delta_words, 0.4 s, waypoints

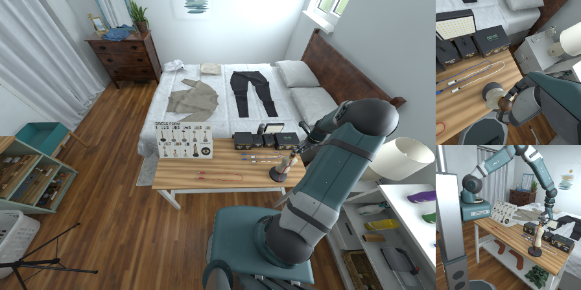R 449 720 454, -55 81 -21, 75 59 31, 18, tips 15 24 124, 16 71 126, 6 43 74. Base. Head 7 55. Camera 1019, 0 81 58, 100 0 0

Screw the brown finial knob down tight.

R right 1 up 2 near 3 tipaway 17 ccw 23 tipright 19 open 5t500497500i499502500m500500500 B500500500
